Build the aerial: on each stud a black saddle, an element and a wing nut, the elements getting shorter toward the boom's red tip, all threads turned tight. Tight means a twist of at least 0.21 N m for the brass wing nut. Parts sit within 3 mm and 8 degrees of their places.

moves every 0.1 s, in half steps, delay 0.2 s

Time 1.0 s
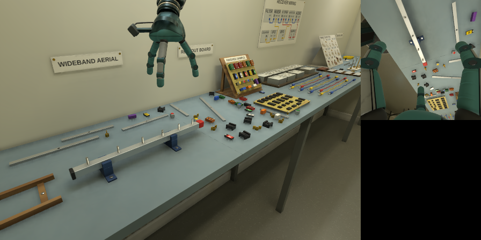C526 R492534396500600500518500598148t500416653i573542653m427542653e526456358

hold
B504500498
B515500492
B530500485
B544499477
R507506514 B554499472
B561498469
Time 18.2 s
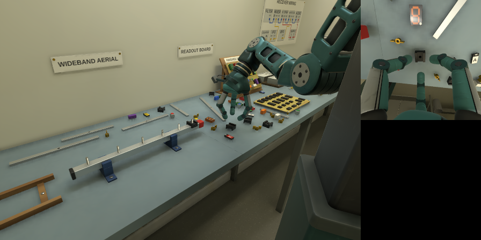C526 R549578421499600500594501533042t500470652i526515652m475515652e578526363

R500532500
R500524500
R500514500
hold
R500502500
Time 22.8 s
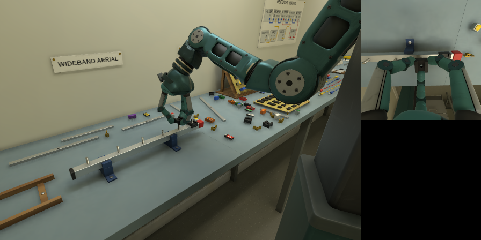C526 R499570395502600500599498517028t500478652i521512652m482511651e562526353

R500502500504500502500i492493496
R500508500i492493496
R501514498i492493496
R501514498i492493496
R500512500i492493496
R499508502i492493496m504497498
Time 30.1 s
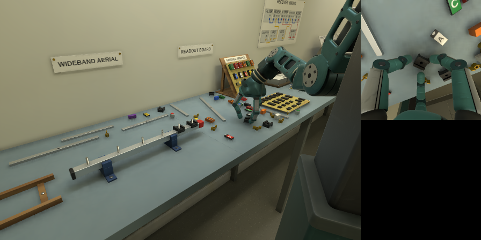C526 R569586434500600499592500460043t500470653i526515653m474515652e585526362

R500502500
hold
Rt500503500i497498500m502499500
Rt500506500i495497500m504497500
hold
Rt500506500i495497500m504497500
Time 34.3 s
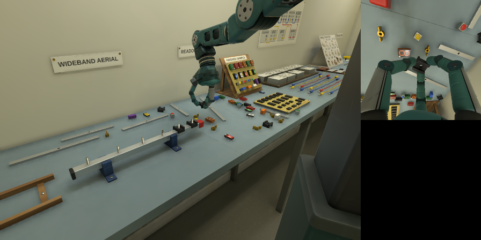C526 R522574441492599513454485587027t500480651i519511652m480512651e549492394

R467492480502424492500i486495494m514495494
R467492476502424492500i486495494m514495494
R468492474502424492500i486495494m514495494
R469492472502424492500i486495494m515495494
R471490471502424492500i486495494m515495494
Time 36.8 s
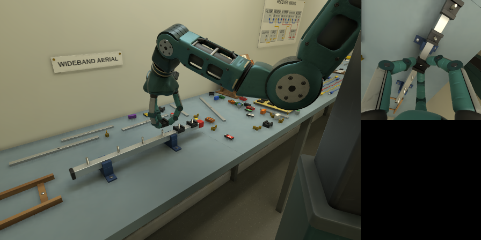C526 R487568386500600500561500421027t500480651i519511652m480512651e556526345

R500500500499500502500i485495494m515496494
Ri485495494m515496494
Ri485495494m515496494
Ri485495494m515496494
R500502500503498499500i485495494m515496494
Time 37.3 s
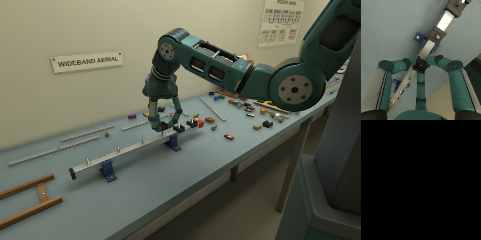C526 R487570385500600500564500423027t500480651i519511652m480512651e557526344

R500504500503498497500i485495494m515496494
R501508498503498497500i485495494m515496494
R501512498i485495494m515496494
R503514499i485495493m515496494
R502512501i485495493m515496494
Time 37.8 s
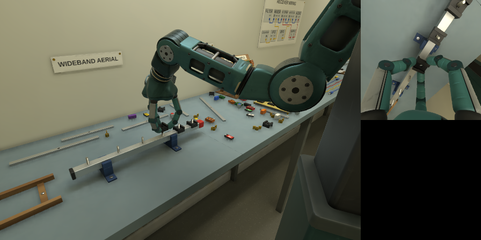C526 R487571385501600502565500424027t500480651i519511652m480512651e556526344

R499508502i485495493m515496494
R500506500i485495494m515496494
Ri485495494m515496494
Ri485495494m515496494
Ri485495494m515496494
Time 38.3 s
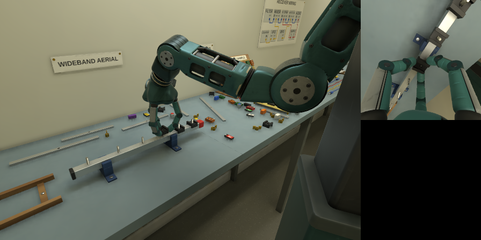C526 R487573385501600502565500424027t500480651i519511652m480512651e557526344

Ri485495494m515496494
Ri485495493m515496494
R500508500i485495493m515496494
R500516500i485495493m515496494
R500514500i485495494m516496494
R499508502i485495494m516496494
R500504500i485495494m516496494
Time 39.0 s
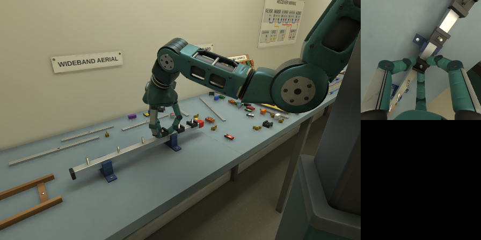C526 R487575385501600502565500424027t500480651i519511652m480512651e557526343

R501502498i485495493m516496493
R501502498i485495493m516496493
R500502500t500504498i488496495m511497496
Rt500501499i496499499m504499499
Rt500499500i501500500m499500500
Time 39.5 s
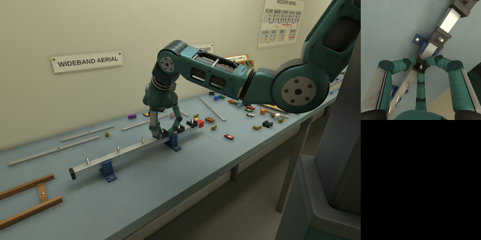C526 R487576385501600502565501424027t500480651i519511652m480511651e557527343

Rt500499500m499501500
Rt500498500i501501500m498501500
Rt500498500i502501500m498501500
Rt500494500i505503500m495503500
Rt500494500i506503500m494504501
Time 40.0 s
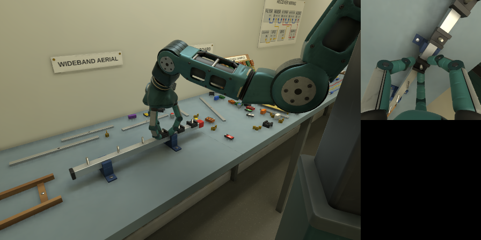C526 R487576385501600502565501424031t500478651i521512652m478513651e557527343

Rt500495501i506504501m493504502
R500502500t500497501i505503501m493504502
hold
Rm494504502
hold
hold
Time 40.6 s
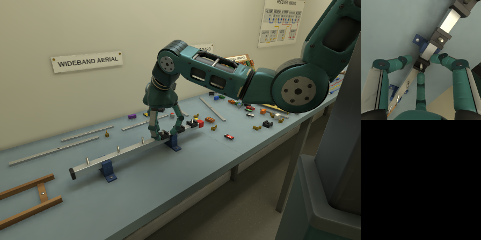C526 R487576385501600502565501424044t500470652i527516652m474515651e557526343

R500490500i498499500m494503502
R503476499501502498500m498501502
R511458505501506498500t500503499i497498499m504498499
R525452512500512500500t500507498i493496497m511494496
R558464527499526502500t500500501i499500500m502499499
R589484537499540502500t500497501m500500501
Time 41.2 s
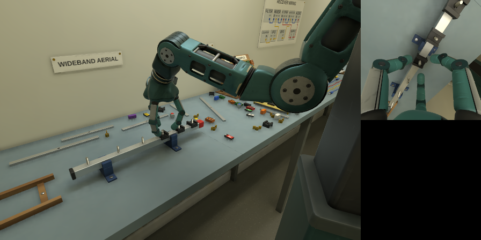C526 R488571385502600502564500423046t500471652i527515652m471517653e557526344

R605496544500546500500
R604500546500546500500
R604500546497546501500
R604502546497548501500
R603508543500548500500
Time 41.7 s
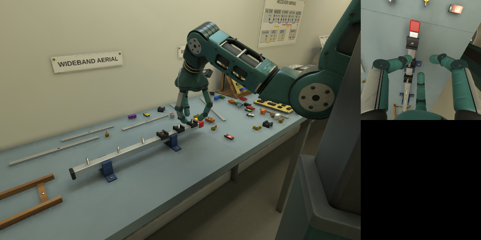C526 R512566395500600501532501405043t500470653i526515652m474515653e567529343

R603512543501546498500
R604514546501546498500
R602516545501546498500
R602518545501546498500
R601520544501546498500
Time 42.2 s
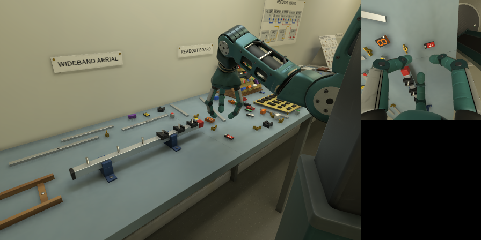C526 R536568406499600500494500400043t500470653i526515652m474515653e576531341

R603518543501546498500
R603518543501546498500
R602518545501546498500
R599516544501544498500
R588514539501540498500
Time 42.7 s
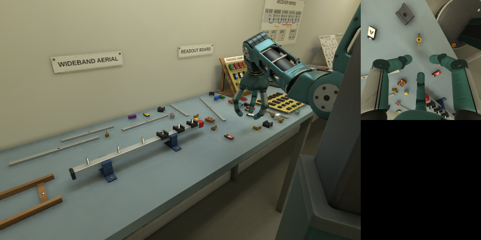C526 R566574418499600500450499413043t500470653i526515652m474515653e580531342

R575514533501534498500
R554508525501524498500
R536504517501516498500
R516502508
hold
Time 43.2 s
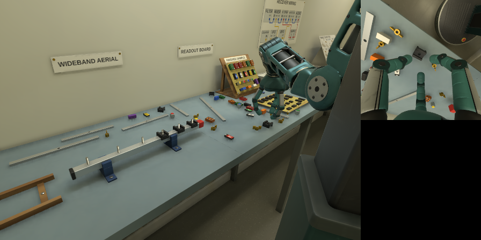C526 R584577426500600500427500431043t500470653i526515652m474515653e582530350

R498500499500500500500
hold
R500502500
R499514497
R498528495500498500500
R498538495
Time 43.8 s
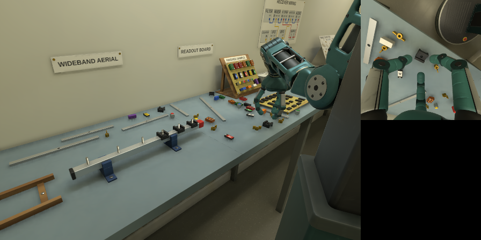C526 R587577427500600500425500434043t500470653i526515652m474515653e582530351

R499538497
R500532500
R500524500
R500514500
R500506500
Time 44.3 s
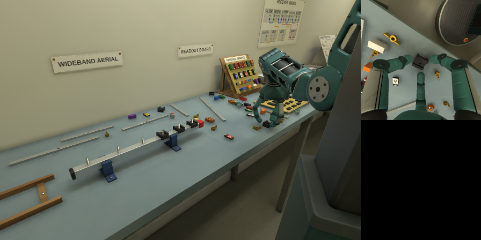C526 R586586426500600500426500433043t500470653i526515652m474515653e582530349

hold
hold
Rt500503500i498499500m503498500
Rt500505500i496498500m505497500
Rt500505500
Rt500505500i496498500m505497500
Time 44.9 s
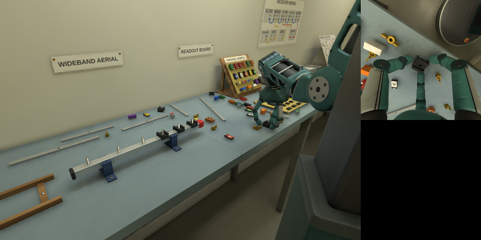C526 R586588426500600500426500433040t500472653i525514652m475514653e582530349

Rt500504500i496498500
Rt500501500i499500500m502499499
Rt500504498i494497498m507496497
Rt500508496i489494495m512493494
Rt500510495i486492493m514492493
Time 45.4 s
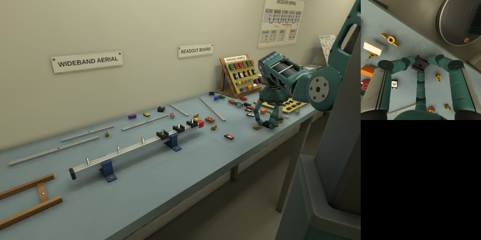C526 R586588426500600500426500433031t500477653i522513653m479512653e582530349

R500494500t500509496
R500486500
R500476500
R499466502
R500458500
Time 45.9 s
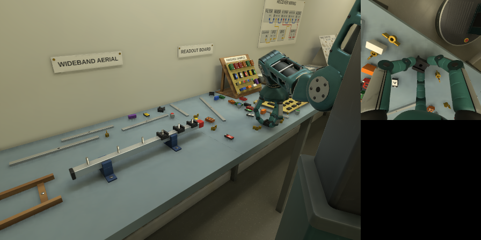C526 R586586426500600500426500433028t500479651i520512652m481511652e582530349

R500458500
R500472500
hold
hold
hold
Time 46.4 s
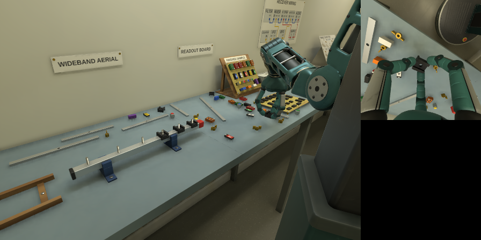C526 R586577426500600500426500433028t500479651i520512652m481511652e582530350

R485498493500494500500
R469494486500488500500
R448492474500480500500
R432488466500474500500
R416486459500466500500
R406484456500462500500
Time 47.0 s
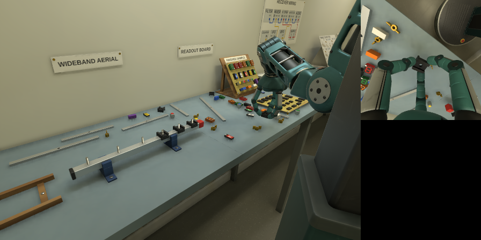C526 R580576424500600500431500427028t500479651i520512652m481511652e581530347

R401484452499462502500
R400484454499462502500
R403484453499462502500
R403484453499462502500
R400484454499462502500
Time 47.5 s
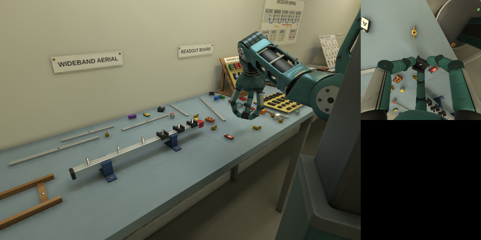C526 R556572412500600500458501409028t500479651i520512652m481511652e579531340

R400484454497462501500
R402484455497462501500
R403486453499462502500
R403488453499460502500i487493494m514494494
R401494452500460500500t500507498i487493494m514494494
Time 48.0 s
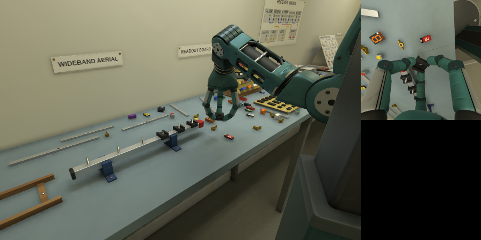C526 R531568400500600500491500400028t500479651i520512652m481511652e575531340

R400496454500462500500i486494494m514494494
R400498454499462502500t500507497i487494493m514494493
R400498454499462502500i487494494m514494494
R401500452497460501500i487494494m514494494
R403500453498462499500i487494494m514494494
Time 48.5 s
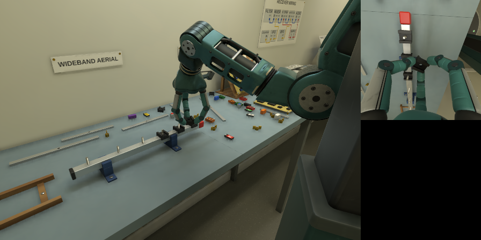C526 R505566388501600500526500404028t500479652i520512652m481511652e565529342

R405500454498462499500i487494494m514494494
R417504460500468500500i487494494m514494494
R432508466499474502500i487494494m514494494
R456514480499484502500i487494494m514494494
R478514490499490502500i487494494m514494494
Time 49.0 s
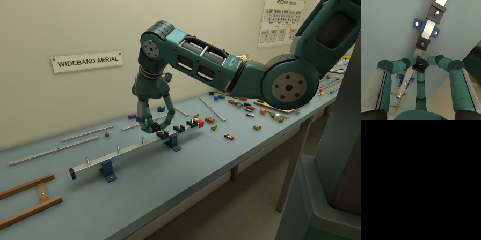C526 R480567376502600500557499418028t500479651i520512651m481511652e550524342

R493510497i487494494m514494494
Ri487494494m514494494
Ri487494494m514494494
Ri486494494m514494494
Ri486494494m514494494
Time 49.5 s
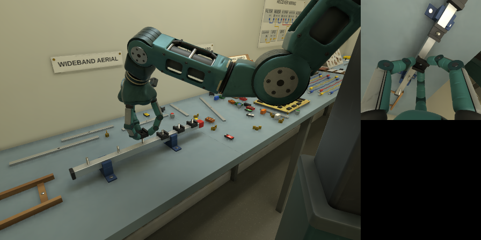C526 R474569373502600500564499423028t500479651i520512651m481511652e546522342

R502502501500498500500i486494494m514494494
R502504501501498503500i486494494m514494494
R502508501i486494494m514494494
R501512498i486494494m514494493
R501514498i486494494m514494493
R500512500i486494494m514494494
